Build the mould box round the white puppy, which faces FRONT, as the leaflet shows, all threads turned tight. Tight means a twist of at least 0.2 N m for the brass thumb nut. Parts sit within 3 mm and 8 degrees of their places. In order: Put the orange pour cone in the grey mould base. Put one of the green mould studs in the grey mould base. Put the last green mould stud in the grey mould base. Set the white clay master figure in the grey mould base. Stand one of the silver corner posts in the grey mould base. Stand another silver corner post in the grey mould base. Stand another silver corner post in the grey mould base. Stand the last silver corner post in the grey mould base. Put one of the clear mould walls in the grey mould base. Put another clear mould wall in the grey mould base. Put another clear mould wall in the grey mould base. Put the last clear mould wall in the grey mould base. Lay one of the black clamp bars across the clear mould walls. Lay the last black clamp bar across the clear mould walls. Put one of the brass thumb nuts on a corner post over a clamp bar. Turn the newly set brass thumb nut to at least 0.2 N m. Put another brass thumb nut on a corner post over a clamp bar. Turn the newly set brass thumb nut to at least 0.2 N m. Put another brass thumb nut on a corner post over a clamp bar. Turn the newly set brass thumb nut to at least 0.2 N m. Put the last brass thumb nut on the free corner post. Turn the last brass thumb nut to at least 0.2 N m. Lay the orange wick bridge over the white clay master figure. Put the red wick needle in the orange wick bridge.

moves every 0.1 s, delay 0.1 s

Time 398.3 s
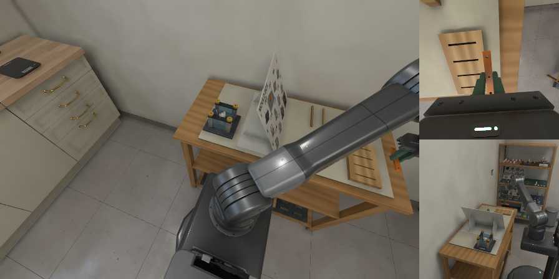C555 R685655337500600501594500465015e604557321

R461453514
R454460517
R449466518
R446470518
R446472519
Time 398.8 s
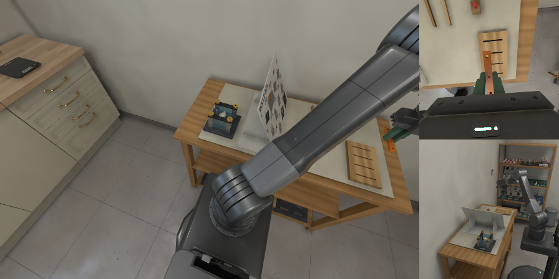C555 R662633345500600500594500465015e585534321

R446473520
R446473520
R445472519
R445472519
R446472520500501501500
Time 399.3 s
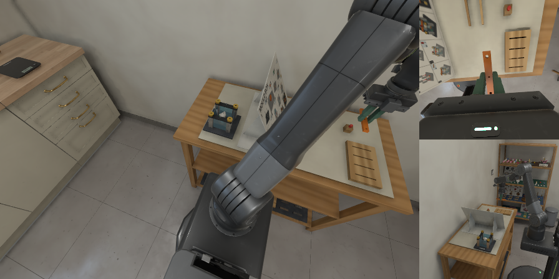C555 R633618356500600500594500465015e561518319

R446472520
R446472520
R445473520500500500500
R444477520
R443480521
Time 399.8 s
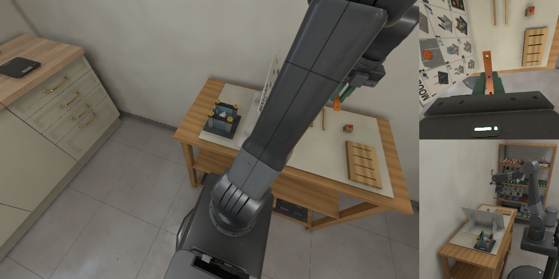C555 R604604367501600500593499464015e540510313

R442485522
R441491522
R441498522500501501500
R441504522
R442510523
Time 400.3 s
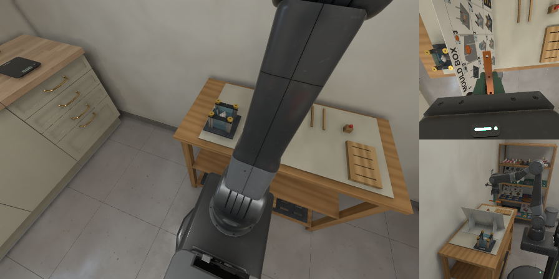C555 R570599379501600500593499463015e525506306

R443516522
R444522522
R446526521
R447530520
R449532520
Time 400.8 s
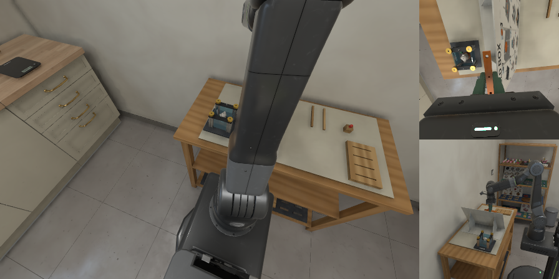C555 R540611391501600499593499463015e520507313

R451535519
R454540518
R462546515
R471550511
R482548507
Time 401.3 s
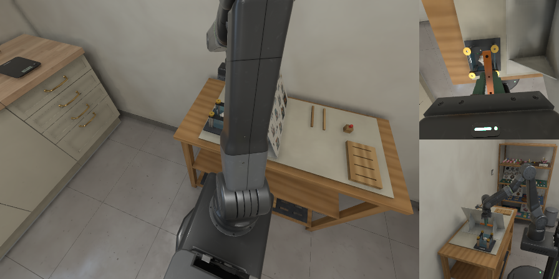C555 R518634399500600499593499463015e512513330

R490541504
R496529502
R499517500
R500507499
hold
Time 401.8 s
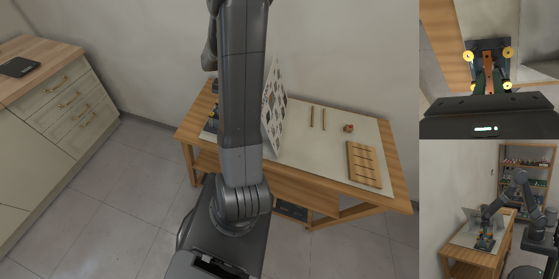C555 R515648400500600500593500463015e510518340

hold
hold
hold
R501500498
R502500498
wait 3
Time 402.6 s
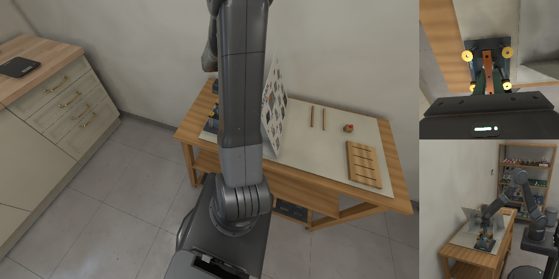C555 R516648400500600500593500463015e510519341

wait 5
R500500499
R500502499
R500504499
R500505499
R500504499
R500504499501500500500
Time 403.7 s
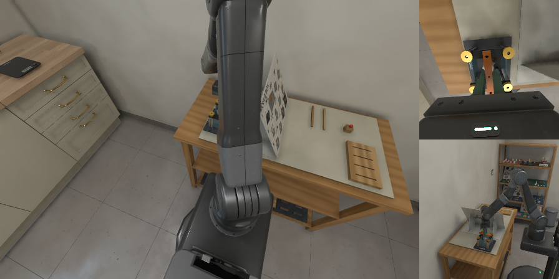C555 R516650400500600500593500463015e509519342

R500504499
R501504499
R501503499
R501503499
R500504499
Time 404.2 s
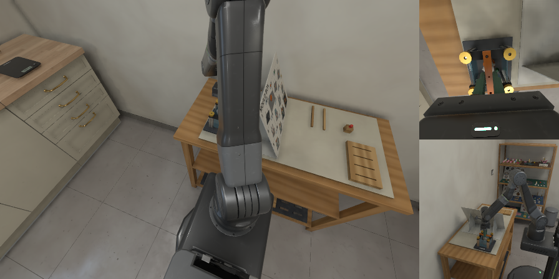C555 R516652400500600501593500463015e509520343

R500504499
R500504499
R500503498
R500502498
R501501499
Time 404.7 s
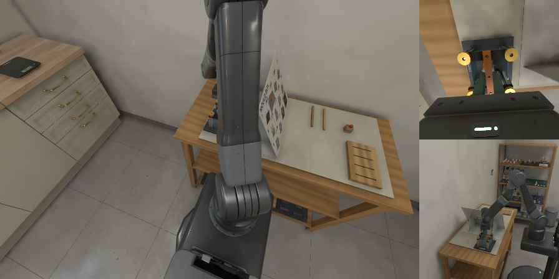C555 R516655400500600501593500463015e509522345

hold
hold
hold
R500500499500500500510
hold
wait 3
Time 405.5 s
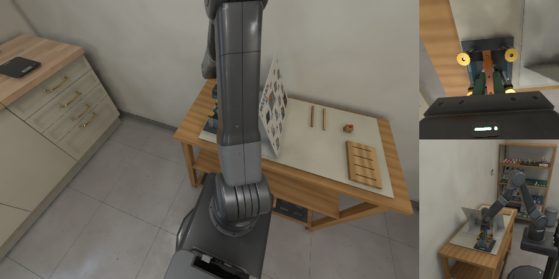C555 R516655400500600500593500463025e509522346

hold
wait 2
R501491499
R501480499
R502465498
R505452498500500500505
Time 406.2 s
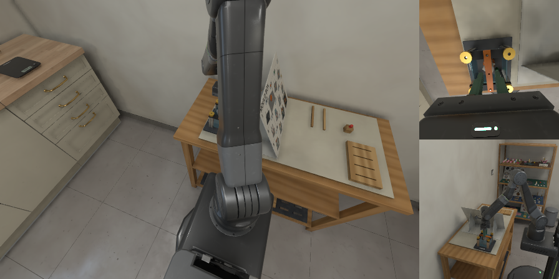C555 R516650400500600500593500463025e509520343

R512444498
R519443497
R528446497
R536451497
R543457496
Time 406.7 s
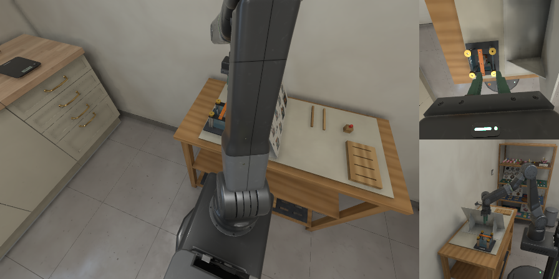C555 R528618399500600501593501463030e517510321

R548463496
R552469496
R555473495
R558480495
R560486495
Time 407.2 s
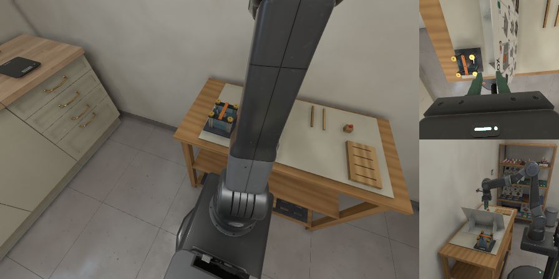C555 R557601397499600501593501463030e525508317

R560494495
R561500495500499499500
R560508496
R559514496
R557521496
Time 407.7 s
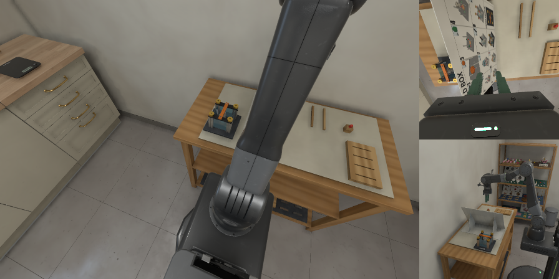C555 R586602395499600500593501464030e534511323

R556526496
R553529496
R552532495
R551533495
R551533496
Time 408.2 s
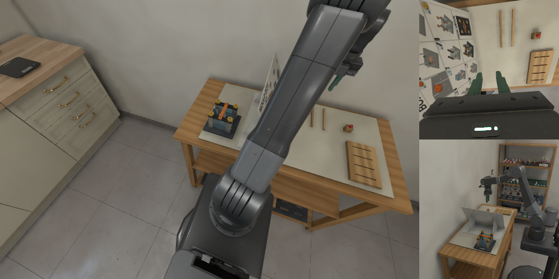C555 R616617393499600500593501464030e551521334

R551533497
R550533496
R550533496500499499500
R550533496
R551533496
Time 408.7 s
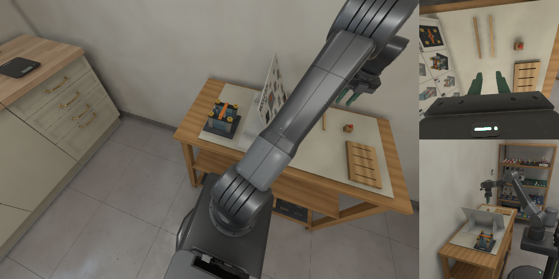C555 R644635391500600500594500465030e572536343

R550532496
R549532497
R546532497
R535532498
R521531499
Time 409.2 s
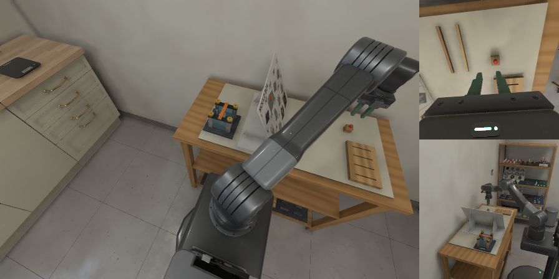C555 R671653389500600500594500465030e592561347

R509523500
R502514500
R499506500
hold
R499499499
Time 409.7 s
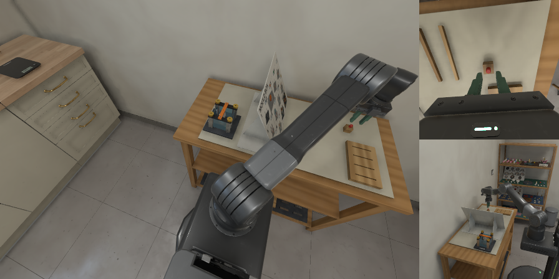C555 R675663389500600500594500465030e597572349

hold
hold
hold
R498499500
R497498500
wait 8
R499505500
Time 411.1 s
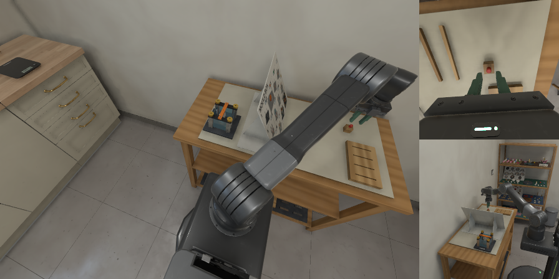C555 R674662389500600500594500465030e597571349

R498511500
R498515500
R499516499
R499513499
R499508499
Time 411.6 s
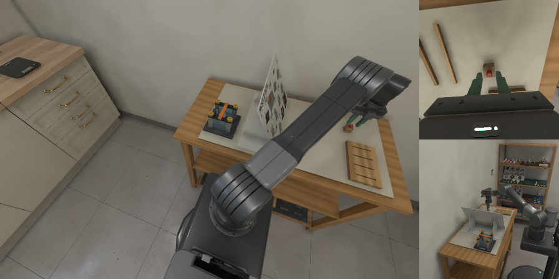C555 R674669389500600500594500465030e598574350

hold
hold
R499499500500500500470
hold
hold
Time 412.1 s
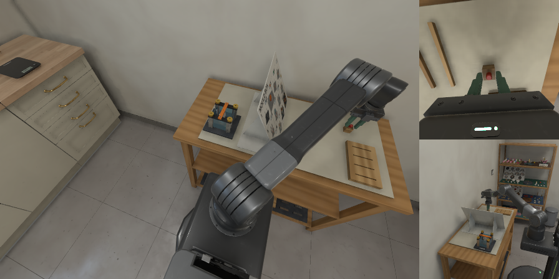C555 R674671389500600500594500465030e598576350

hold
hold
hold
hold
hold
R498490499
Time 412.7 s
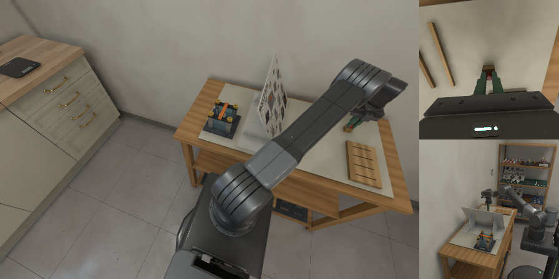C555 R674671389500600500594500465013e598576350

R498479499
R498462499
R496448499
R490440500
R482440501
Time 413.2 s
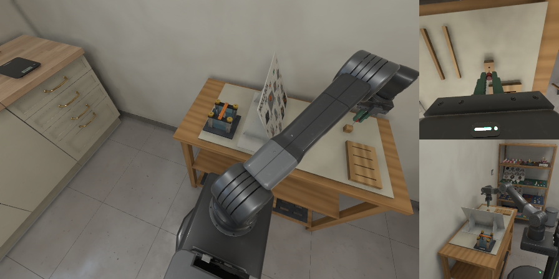C555 R673653389500600500594500465013e593564347

R472443502
R462448502
R453457502
R446465503
R442471503
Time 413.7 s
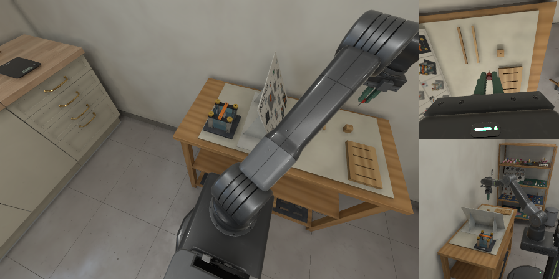C555 R657628390501600500594500465013e580544343

R441474503
R440476504
R440476504
R440476504
R440476504500501501500
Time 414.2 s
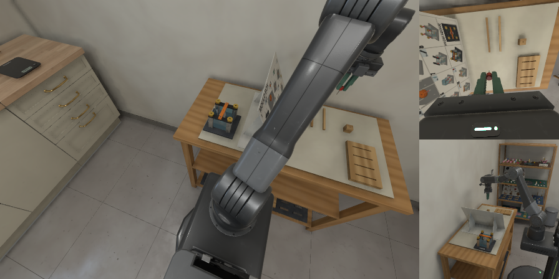C555 R623612393501600500594500465013e554522334

R440476504
R439477504
R438481504
R438485504
R437488504
